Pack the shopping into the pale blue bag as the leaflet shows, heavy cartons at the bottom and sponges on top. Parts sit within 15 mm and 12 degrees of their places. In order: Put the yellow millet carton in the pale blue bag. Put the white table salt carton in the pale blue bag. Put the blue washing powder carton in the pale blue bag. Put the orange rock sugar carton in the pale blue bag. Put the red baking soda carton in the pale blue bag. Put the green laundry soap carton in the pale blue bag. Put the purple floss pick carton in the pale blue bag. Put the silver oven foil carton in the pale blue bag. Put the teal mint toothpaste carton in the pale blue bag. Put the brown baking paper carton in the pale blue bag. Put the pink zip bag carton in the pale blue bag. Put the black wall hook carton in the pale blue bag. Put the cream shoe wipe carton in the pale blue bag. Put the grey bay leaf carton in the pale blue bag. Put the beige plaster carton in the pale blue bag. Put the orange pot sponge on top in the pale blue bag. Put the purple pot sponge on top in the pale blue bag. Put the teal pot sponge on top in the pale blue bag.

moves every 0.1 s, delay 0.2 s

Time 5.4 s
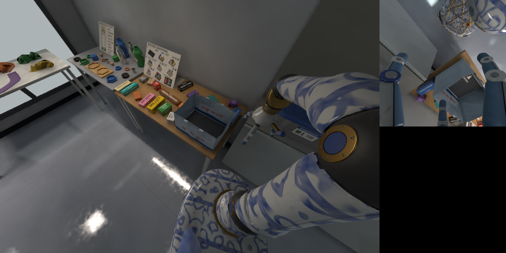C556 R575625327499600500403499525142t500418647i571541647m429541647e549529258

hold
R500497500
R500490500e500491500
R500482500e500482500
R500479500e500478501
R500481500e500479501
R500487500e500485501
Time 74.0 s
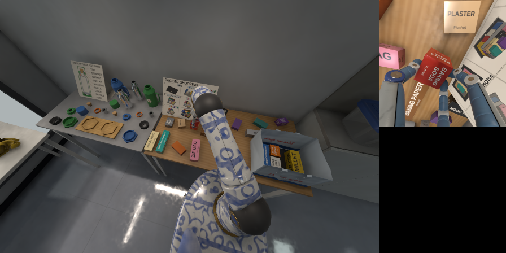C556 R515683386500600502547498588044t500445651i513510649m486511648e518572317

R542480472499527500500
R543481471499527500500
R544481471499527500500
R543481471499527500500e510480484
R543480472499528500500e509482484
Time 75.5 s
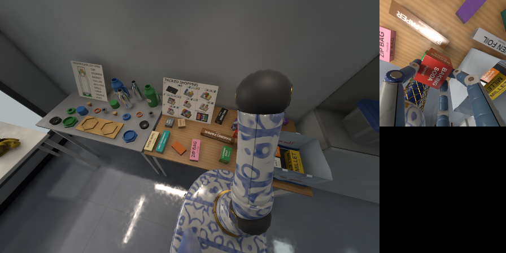C556 R582652343499600501592501461043t500445651i513510649m486511648e538542293

R543485471499527500500
R544489471499528500500e512503506
R544495471499528500500e514507512
R545501471499528499500
R545505471500528499500
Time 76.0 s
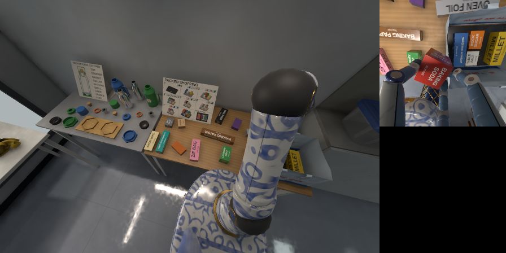C556 R606645328499600500561501421043t500445651i513510649m486511648e546542294

R543511471500527500500
R542516472500526500500
R541520473500526499500
R540521473500526499500
R538522474500524499500
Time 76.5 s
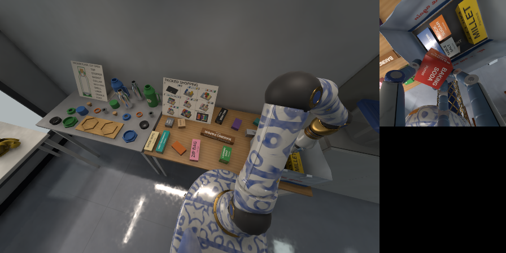C556 R632652311499600500510500400043t500445651i513510649m486511648e561550303

R535524477500521499500
R525529483500515499500
R515533489500510499500
R506531496
R502525500500501499500e508515507
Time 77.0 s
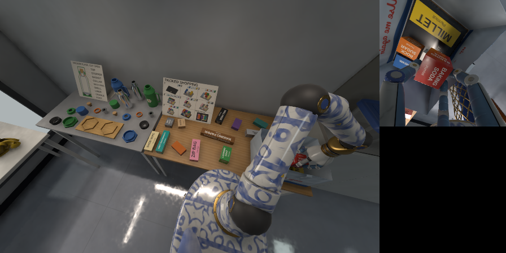C556 R647667301498600500476499403043t500445651i513510649m486511648e579563308

R500517500
R499510501
R499505500
R500502500
hold
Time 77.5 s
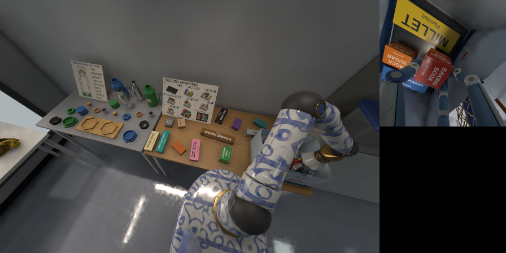C556 R648675301499600499475499403043t500445651i513510649m486511648e582568310

hold
hold
R500506500
R500514500501499501500
R500521500
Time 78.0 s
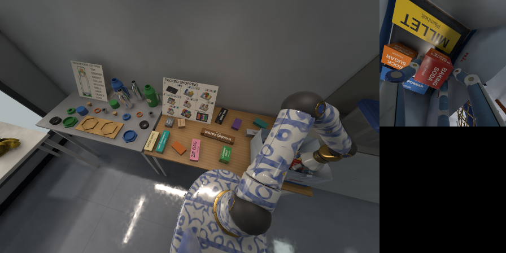C556 R648677301499600500475499403043t500445651i513510649m486511648e582569311

R500524500
R499525500
R499524500
R500521500
R500516500
